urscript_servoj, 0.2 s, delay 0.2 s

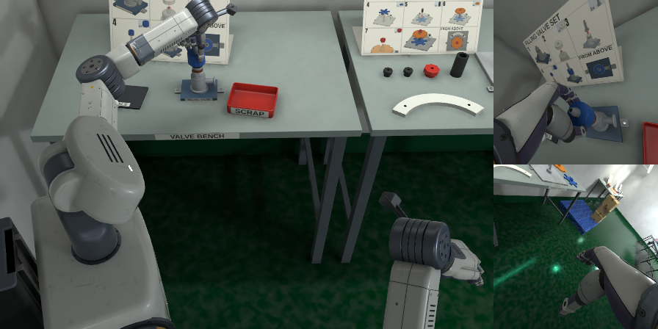R joints 86 42 -55 98 -118 98 -135, 607 -213 237, 0 0 -100, 100 0 0, 96, tips 15 -12 123, 21 106 124, 4 106 125, -13 107 122, -28 104 102. L joints 83 82 -67 72 46 -100 78, 438 744 153, 0 0 -100, 13 -99 0, 48, tips 15 -15 124, 24 -77 125, 6 -77 125, -10 -43 56, -22 -42 51. Torso joints 617. Base. Camera 117 -511 1046, 25 63 -74, 93 -36 0
servoj([1.5041, 0.7331, -0.9684, 1.7121, -2.0664, 1.7073, -2.3567]) # right
rq_move(0) # right
set_thumb([0.015, -0.012, 0.123]) # right
set_index([0.021, 0.106, 0.124]) # right
set_middle([0.004, 0.106, 0.125]) # right
set_ring([-0.013, 0.107, 0.122]) # right
set_little([-0.028, 0.104, 0.102]) # right
servoj([1.4507, 1.4289, -1.1707, 1.2524, 0.8091, -1.7423, 1.3668]) # left
rq_move(129) # left
set_thumb([0.015, -0.015, 0.124]) # left
set_index([0.024, -0.077, 0.125]) # left
set_middle([0.006, -0.077, 0.125]) # left
set_ring([-0.010, -0.043, 0.056]) # left
set_little([-0.022, -0.042, 0.051]) # left
set_torso([0.617])
set_base([0.000, 0.000, 0.0000])

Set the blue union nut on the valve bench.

servoj([1.5036, 0.7344, -0.9678, 1.7130, -2.0658, 1.7069, -2.3568]) # right
servoj([1.5805, 1.3727, -1.0907, 1.1974, 0.7095, -1.8613, 1.2023]) # left
rq_move(168) # left
set_thumb([0.016, -0.032, 0.121]) # left
set_index([0.023, -0.069, 0.124]) # left
set_middle([0.006, -0.068, 0.123]) # left
set_base([0.000, 0.000, 0.0004])
